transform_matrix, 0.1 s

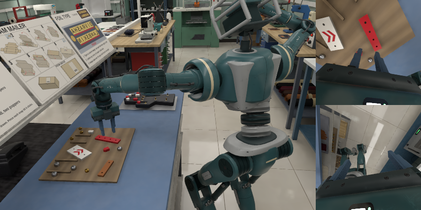R 312 -310 321, 0 0 -100, 0 -100 0, 110. L 180 594 77, -1 0 -100, 3 -100 0, 37. Base. Camera -787 800 646, 82 -38 -43, -44 -90 -5
right matrix: 1.000 -0.001 0.000 0.312 -0.001 -1.000 0.003 -0.310 0.000 -0.003 -1.000 0.321; gripper: 0.110
left matrix: 1.000 0.029 -0.011 0.180 0.029 -1.000 0.000 0.594 -0.011 0.000 -1.000 0.077; gripper: 0.037
base: 0.000 0.000 0.000

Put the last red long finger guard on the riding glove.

right matrix: 1.000 -0.001 0.000 0.312 -0.001 -1.000 0.002 -0.310 0.000 -0.002 -1.000 0.321
left matrix: 0.994 0.111 -0.014 0.150 0.111 -0.994 0.000 0.618 -0.014 -0.002 -1.000 0.065
